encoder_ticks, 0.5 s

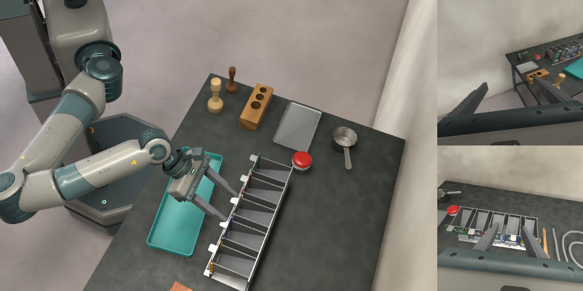R joints 79 132 -65 135 73 -66 -128, 293 -699 1019, 55 -46 -70, -65 -76 -1, 64. L joints 72 35 -34 120 -99 78 17, 600 52 1122, 43 -75 -50, -86 -51 3, 128. Torso joints 573. Camera 102 -1121 2051, 19 50 -85, 95 -32 3
2949,3544,1310,3579,2876,1302,595,64,2872,2447,1657,3411,926,2940,2246,128,573

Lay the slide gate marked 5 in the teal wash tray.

2945,3546,1291,3577,2862,1304,597,64,2872,2447,1658,3411,926,2940,2246,128,573
